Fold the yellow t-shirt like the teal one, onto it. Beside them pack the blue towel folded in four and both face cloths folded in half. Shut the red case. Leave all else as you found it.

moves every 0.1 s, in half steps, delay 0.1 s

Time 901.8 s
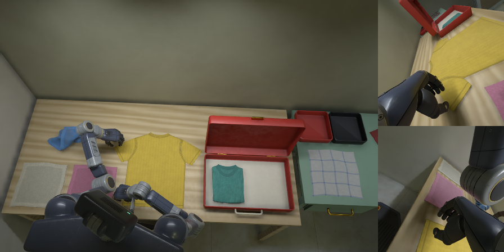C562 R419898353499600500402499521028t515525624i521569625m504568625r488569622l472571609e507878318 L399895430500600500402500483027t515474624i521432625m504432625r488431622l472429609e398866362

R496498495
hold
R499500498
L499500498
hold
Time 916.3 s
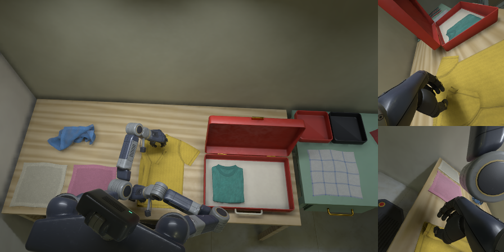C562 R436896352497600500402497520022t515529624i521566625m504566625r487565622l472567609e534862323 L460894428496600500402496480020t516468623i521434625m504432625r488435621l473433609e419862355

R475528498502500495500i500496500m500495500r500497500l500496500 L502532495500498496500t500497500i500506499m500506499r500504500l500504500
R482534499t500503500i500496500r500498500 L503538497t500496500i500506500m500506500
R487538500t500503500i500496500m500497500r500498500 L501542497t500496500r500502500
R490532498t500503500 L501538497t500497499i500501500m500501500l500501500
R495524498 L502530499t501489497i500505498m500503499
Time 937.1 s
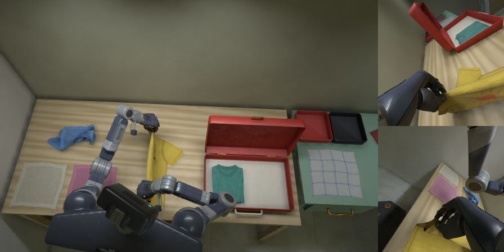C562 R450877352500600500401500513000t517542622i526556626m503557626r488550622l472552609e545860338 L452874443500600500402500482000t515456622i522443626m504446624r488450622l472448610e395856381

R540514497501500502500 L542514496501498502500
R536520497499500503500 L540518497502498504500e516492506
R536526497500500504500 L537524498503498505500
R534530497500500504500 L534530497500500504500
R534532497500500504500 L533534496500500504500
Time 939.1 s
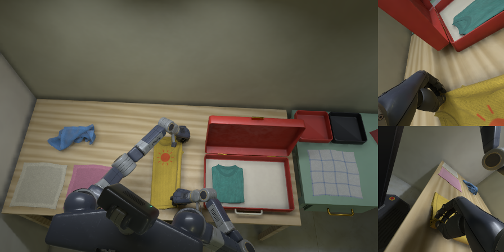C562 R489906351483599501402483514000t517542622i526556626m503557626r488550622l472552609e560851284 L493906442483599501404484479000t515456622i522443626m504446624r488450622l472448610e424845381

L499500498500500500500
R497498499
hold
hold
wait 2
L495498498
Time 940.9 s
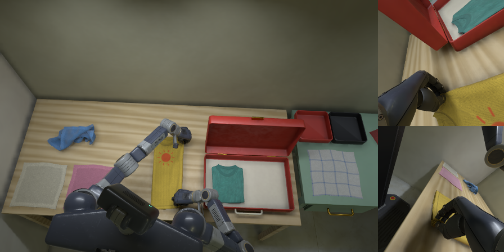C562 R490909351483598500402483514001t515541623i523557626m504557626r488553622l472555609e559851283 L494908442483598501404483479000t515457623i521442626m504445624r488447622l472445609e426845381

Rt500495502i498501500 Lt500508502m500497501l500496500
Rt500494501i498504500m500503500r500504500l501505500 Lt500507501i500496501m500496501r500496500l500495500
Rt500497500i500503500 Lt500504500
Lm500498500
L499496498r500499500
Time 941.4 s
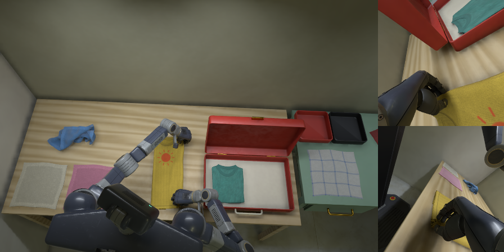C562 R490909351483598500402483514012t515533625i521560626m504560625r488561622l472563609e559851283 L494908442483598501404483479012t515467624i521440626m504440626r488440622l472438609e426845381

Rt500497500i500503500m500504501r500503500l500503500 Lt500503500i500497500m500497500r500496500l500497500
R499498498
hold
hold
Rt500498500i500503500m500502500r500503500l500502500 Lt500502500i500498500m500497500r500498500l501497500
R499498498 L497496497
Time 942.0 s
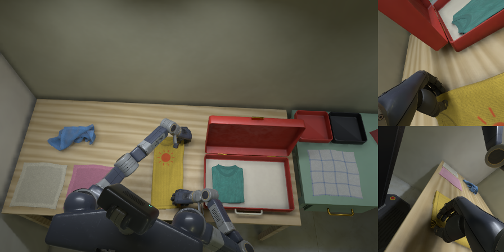C562 R490908351483598500402483514018t515530625i521563626m504564626r488564622l472566609e559851283 L494908442483598501404483479018t515470624i521437626m504437626r488436622l472434610e427844381

R499494498t500497500i500503500m500503500r500503500l500503500 L498494496t500503500i500497500m500497500r500497500l500497500
R501492497t501497500i500503500m500503500r500503500l500503500 L499492498t500503500i500497500m500497500r500497500l500497500
R501490497t501497500l500503500 L499488498t500503500i500497500m500497500r500497500l500497500
R499488498t500496500i500503500m500503500r500503500l500504500 L499486498t500504500i500496500m500497500r500497500l500496500
R497486499502502499500t500497500 L497486497
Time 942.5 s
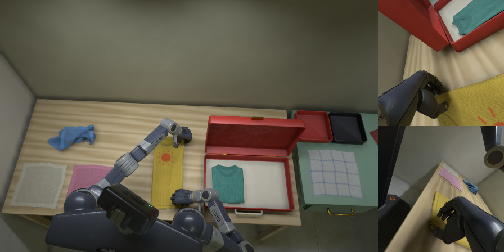C562 R491907351483598500402483514026t515526624i521568626m504568626r488568622l472570609e560850283 L494906442483598501404483479026t515474624i521432626m504432626r488432622l473430610e427844381

R496480502499508494500i500502500 L491480495499494494500
R495474504499514487500r500501500 L485474492499486489500r500499500
R493466508500516485500 L477464484500484487500
R490458511499516487500 L472456478502484486500
R491454513499516487500 L469452475500486487500
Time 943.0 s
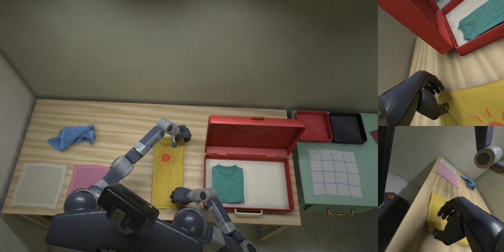C562 R490901352490599501403490522031t515524624i521570626m504570626r487571622l472573609e562848283 L492900440489599500405490471032t515477624i521429626m504430626r488429622l472427610e419851380

R492456515499514487500 L469454477499488487500
R492464512498510492500 L474460481500490491500
R494474507499508494500 L481472487499494494500
R497486503 L491484491e487502501
L496494495500498500500
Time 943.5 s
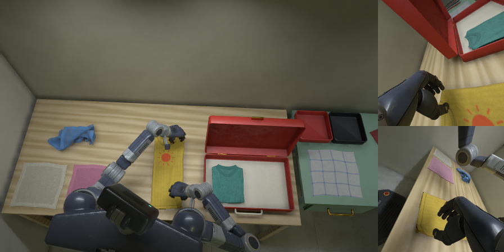C562 R489891355499600500406499534032t515524624i521570626m504570626r487571622l472573609e564847291 L486890435499600500408499461032t515477624i521429626m504430626r488429622l472427610e409860375

hold
hold
hold
hold
R501498506500508500500t500499500i500501500m500501500r500501500l500501500 L477498489499496498500t500501500i500499500m500499500r500499500l500499500
R506498517498516501500t500497500i500503500m500503500r500503500l500502500 L452498478499488498500t500503500i500498500m500497500r500497500l500498500
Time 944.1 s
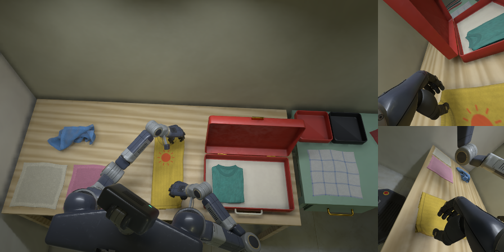C562 R489890356500600501406500534032t515524624i521570626m504570626r487571622l472573609e564847291 L485889435499600500408499460032t515477624i521429626m504430626r488429622l472427610e408860376

R506500528499524503500i500502500l500502500 L431500466500482496500r500498500
R508500536499528503500t500497500i500503500m500503500r500503500l500503500 L419500458500480496500t500503500i500497499m500497499r500497500l500497500
R508500540499532503500 L420500456498478496500
R507502543499532503500t500497500i500503500m500503500r500502500l500503500 L430498453498476496500t500503500i500497500m500497500r500497500l500497500
R503504545500532504500t500497500r500502500 L443500454499476498500
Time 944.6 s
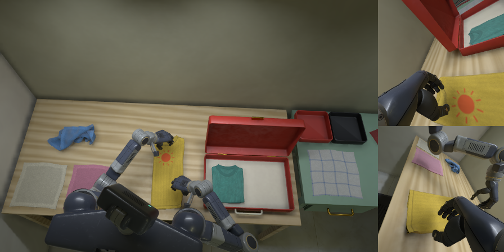C562 R491890364498600499416498554039t515520624i521574626m504574626r487575622l472576609e562851292 L468889426503600500416503446039t515480624i521426625m504426625r488425622l472424610e397872362

R504504547502532504500t500497500i500502500m500502500r500502500l500502500 L457500454499476498500t500502500i500498500m500497500r500498500l500498500
R501506550501532502500 L473504451497474497500
R497508556499532503500 L484508448497472497500m500499500
R494514562497532503500 L489516443497470497500
R492520568497532503500 L492524440498470496500
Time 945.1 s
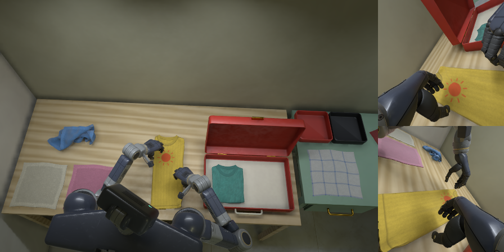C562 R492892376494600500434497575045t515517624i521577626m504576626r487577622l472579609e557858298 L458890414506600500430504429044t514482624i521424625m504423625r487423622l472421610e394881345

R489524567499532503500 L493532442498470496500
R488528561499532503500 L493538448497470497500
R491530546499530503500 L495538460497470497500
R494530529501526502500 L497536475498474496500
R497528512501516502500 L499536487499484498500
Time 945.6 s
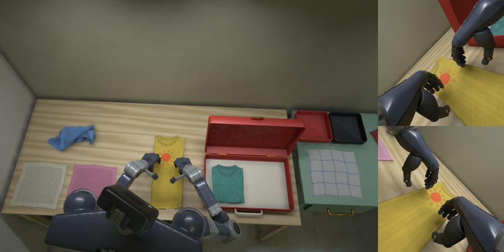C562 R490899395490600499462497593045t515517624i521577626m504576626r487577622l472579609e548868309 L456899399510599499456504410044t514483624i521423625m504423625r487423622l472421610e394885323

R498530501 L500534496
R499530498 L499530498
R499528498 L497528499
R499522498 L497522499
R499514498 L500514500
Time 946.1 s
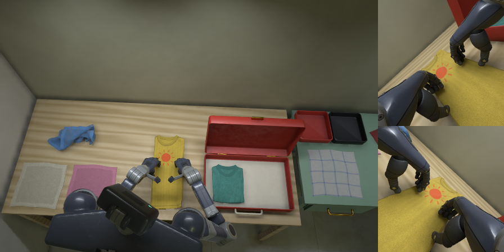C562 R489908397489599500469497595045t515517624i521577626m504576626r487577622l472579609e544871307 L457908397511599500463504407044t514483624i521423625m504423625r487423622l472421610e394884316

R499506498 L500506500
R499502498
hold
hold
hold
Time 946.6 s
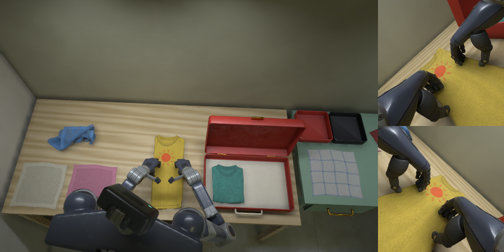C562 R489910397489599500469497595045t515517624i521577626m504576626r487577622l472579609e543871306 L457910397511599500463504407044t515483624i521423625m504423625r487423622l472421610e394884316

hold
L499500498
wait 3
R497500499 L500502500
R497502499 L500504500
R497506499 L499506498
R499506498 L499508498
R499506498 L499508498
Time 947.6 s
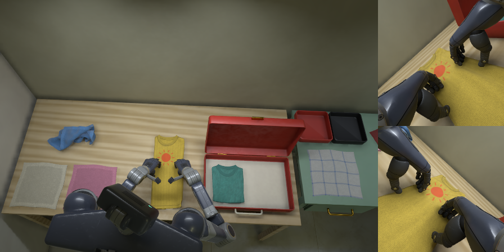C562 R489911397489599500469497595045t515517624i521577626m504576626r487577622l472579609e543871306 L457911397511599500463504407044t515483624i521423625m504423625r488423622l472421610e394884316

L499510498t500501500
R499504498
Rm500501499
R499506498
Rt501500500i500500499
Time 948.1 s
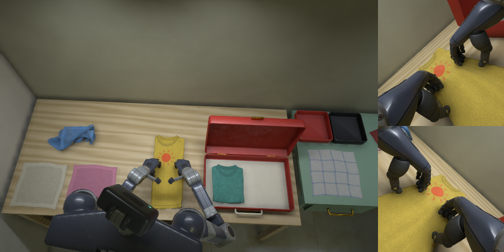C562 R489911397489599500469496595045t515517624i521577626m504577625r487577622l472579609e543871306 L457911398511599500463504407045t515483624i521424625m504423625r488423622l472421610e394884316

Lr500500499
R497506499 L499508498m501500500
Lt501501501
hold
Ri499500501m500500501
Lr500500501
hold
Rr500501500
Lm499500500
Rt501503500i501498500m500499500r500494500l500494500 Lt500497500i500501500r500505500l500505500
R499504498t501508499i501495499m500498499 Lt500492499i500504500m500502500
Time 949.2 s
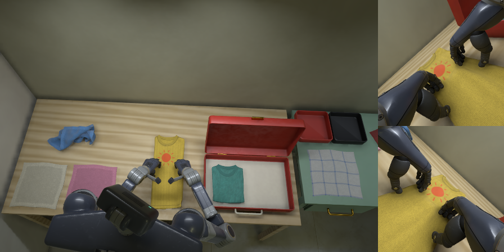C562 R489911397489599500469497595045t515517624i520577626m504577625r487577622l472579609e543872306 L457911398511599500463504407044t515483625i521424625m504423625r488423622l472421610e394884316

Rt501512498i500493499m500497499 L499508498t501486498i500506500m500503500
Rt501511499m500497500r500497500l501498500 L499506498i500506499m500504499r500503500l500502500
R499504498t501511498i500494499m500496500r500497500l501498500 Lt501486497i499507499m500505499r500504500l500503500
R499506498t500507499m500496500r500496500l500496500 L499506498t500494499r500504500l500504500
Rt500502500r500496500l500496500 Lt499500500i500502500m500503500r500504500l500504500
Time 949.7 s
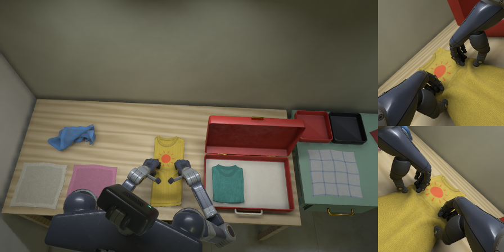C562 R489912397489599500469496595024t516531622i521568624m504572624r487570622l473572609e543872306 L457912398511599500463504407022t516467622i521432624m504428624r488430622l472428610e394884316

Rt499497501i500500501r500496500l500496500 L498506496t499504502m500502501r500504500l500504500
Rt499496501m500498501 Lt499505502i500499501
Rt499495501r500497500l500498500 L498508496l501502500
R499506498l500498500 L498510496m500502500r500502500l501502500
Lr500502500
Rt500497501i500501500 Lt499505501
Rt499495501i500502500m500501500r500502500l500503500 Lt499507501i500498500m500500501r500498500l500497500
Rt499494501i500504500r500506500l500507500 Lt499509501i500497500m500498500r500494500l500494500
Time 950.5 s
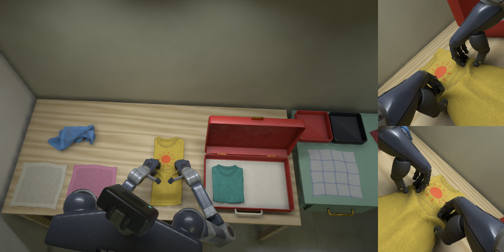C562 R489912397489599501469496595024t516529623i521567625m504569625r487565622l472566609e542872306 L457912398511599501463505407021t516468623i521433625m504431625r488435622l473434610e394884315

Rm500502501r500507500l500507500 Lt499509501i500496500r500493500l500493500
Rt499493501i500504500r500506500 Lt499510502m500498501r500494500
Rt499493502i500503501r500504500 L498508496t499510502m500498501
Rt500499501i500500501r500496500l500495500 Lt499504501i501500500r500504500l500505500
R501506497t500505499i500497499m500499500 Lt500497500i500503500m500501500r500506500
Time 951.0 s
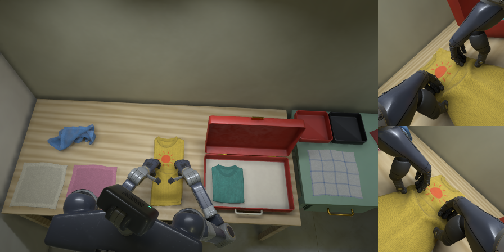C562 R489912397489599500469496595030t515525624i521571625m504570625r487572622l472573609e542872306 L457912398511599500463505407028t516472623i521429625m504429625r488428622l473427610e394884316

Rt501511498i500494499m500498500r500495500 Lt500492498i500506499m500502499
Rt500509498r500497500 Lt500491498
R499504498t501511497i500494499m500496499l500499500 Lt501487496i500507498m500504499
Rt501510497i500494498m500496499r500497500l500498500 L498508496t501489498i500506499m500504500r500502500l500501500
Rt500505499i500496499m500497500 Lt501493499l500502500
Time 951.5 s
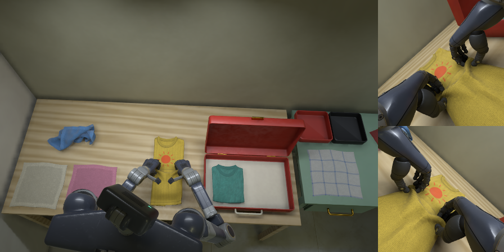C562 R489912397489599500469496595016t516536622i521565624m504568624r487566622l472568609e542872306 L457912398511599500463504407015t516463621i521435624m504431624r488434622l473432610e394884315

R500506496t499499501i500500501r500497500l500498500 L499508494t500498500m500503500r500502500l500503500
Rt499495502i500501501l500498500 L500510496t499502501i500502500m500502501r500503500l500504500
Rt499495502r500497500l500497500 Lt499505502i500500501
R499506498t499495502i500501501m500500501 Lt499506502i500499501r500503500
Rt499495501i500502500
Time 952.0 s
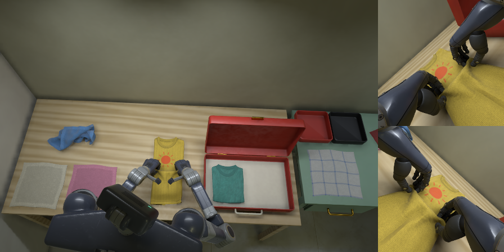C562 R489912397489599501469496595012t516537622i521563624m504566624r487563622l472564609e542872305 L457912398511599501463505407009t516460621i521438624m504435624r488437622l473436610e394884315

Rt499496501i500502500 L497512495t499505502m500500501
Rt499495501r500501500l500502500 Lt499507502i500498501r500499500l500498500
Rt499497501i500502501m500502501r500499500l500501500 Lt499506502m500498501r500501500l500501500
Rt500503500i500498500m500500501r500499500 Lt500501501i500501500m500500501r500502500
Rt501509498i500495499m500499500 L499510494t500498500i500503499m500501500
Rt501511497i500494499m500497500l500499500 Lt500499500
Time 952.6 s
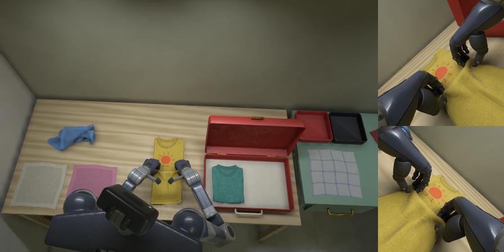C562 R489912397489599501469496595015t516535623i521564625m504565624r487562622l472564609e542872306 L457912398511599501463505407011t516463622i521438625m504435624r488438622l472437610e394884315

Rt501514495i500492498m500496499r500498499l500498500 Lt500495499i500504499m500502500r500502500l500501500
Rm500496499 Lt500492498i500505499m500503500
Rt501514494i499490497m500495499r500498500l501498500 Lt501485494i499509497m500505499
Rt501514494 Lt502483493i499511497m500506499r500502499l500501500
Rt502519491i499488496m500494499r500498500 Lt502480490i499514495m500507498l500502500
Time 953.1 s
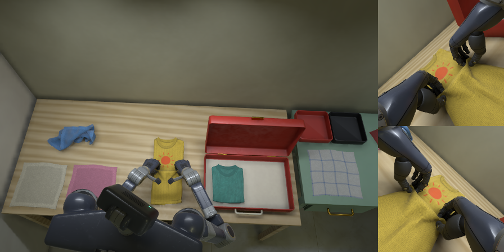C562 R489912397489599501469496595004t516543621i521560624m504562624r487560622l473562609e542872306 L457912398511599501463505407004t516458621i521440625m504437624r488440622l472439610e394884315

Rt502520490i500487495m500493498r500498500l500499500 L497510495r500502500
Rt502521490i500486495r500498500l500499500 Lt503479490i500515494m500507498r500502500
Rt502521489r500498500l500498500 Lt503479490l500501500
Rt502522489i499485495m501493498 Li499516494r500502500
Rr500498500 L498512496t502478489m501507498r500502500l500501500
Li499517494l500501500
R501508497t502523489i498484494m500493498r500498500l500499500 L497510495r500502500
Ll500501500
Rm500493498r500498500 Li498518493m500507498
Rm500492498r500498500l500499500 Lr500502500l500501500
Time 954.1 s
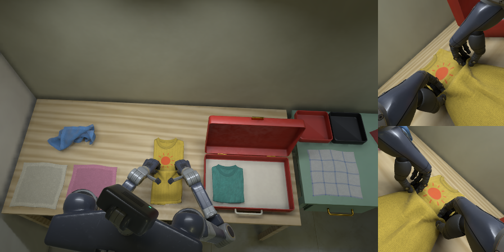C562 R489912397489599501469496595002t516543622i520560625m504560624r487558622l473558609e542872306 L457912398511599501463505407001t517456622i522440625m505440624r488444622l472442610e394884315

R501506497t502524488i500483494
Rr500498499 Lt502477488
Rr500498499l500499500
Ri499482493m500492497r500497499
Rt502525487
R501504497 L499508494
R503496497m501492497 L499500494m500507497l500501500
R503486497 L498490496496500502500
R501474497 L498476496
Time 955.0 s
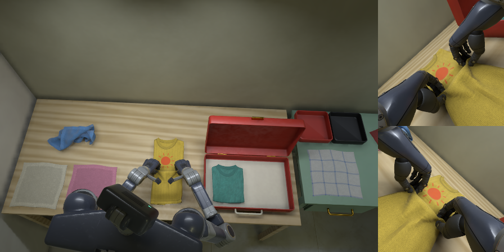C562 R489911397489599500469497595002t517543622i522560625m504559625r487555622l472557609e543872306 L457912398511599500463504407001t517456622i522440625m504440624r488445622l472443610e394884315

R499466498 L499466498
R498464496m500492497l500499500 L499464498
R499464498 L499462498
R497462499 L497462499498500501500
R497460499499500498500 L497462499
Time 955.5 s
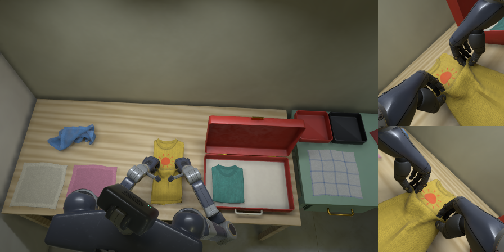C562 R489902397489599500469497595002t517543622i522560625m504559625r487555621l472556609e544870308 L457902397510599499463503407001t516456622i522440625m504441624r488445622l472444610e394885320

R499460498 L500460500m500507497
R499460498 L500460500
R499460498 L499458498498500501500
R499458498 L499458498
R499458498 L500456500
